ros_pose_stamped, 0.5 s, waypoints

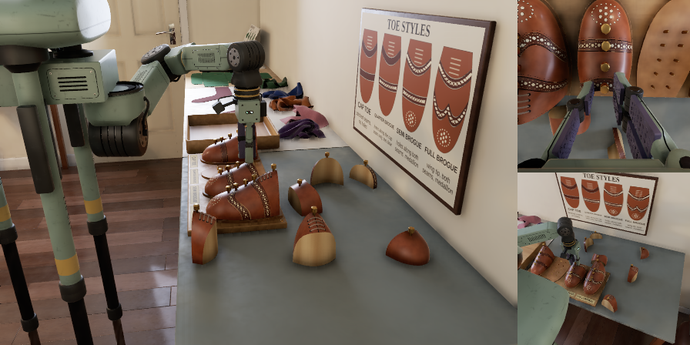R 528 54 921, 0 0 -100, -2 100 0, 26. Base. Camera 405 -995 1312, 13 91 -39, 99 -15 -1
pose: {position: {x: 0.5284, y: 0.0535, z: 0.9209}, orientation: {x: 0.008, y: -1.000, z: -0.002, w: 0.001}}
gripper: {position: 0.0259}
base: {forward: 0.0000, left: 0.0000, turn_left: 0.000}

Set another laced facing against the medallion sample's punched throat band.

pose: {position: {x: 0.5424, y: 0.0075, z: 0.9600}, orientation: {x: 0.128, y: -0.992, z: -0.002, w: 0.001}}
base: {forward: 0.0000, left: -0.0002, turn_left: 0.000}
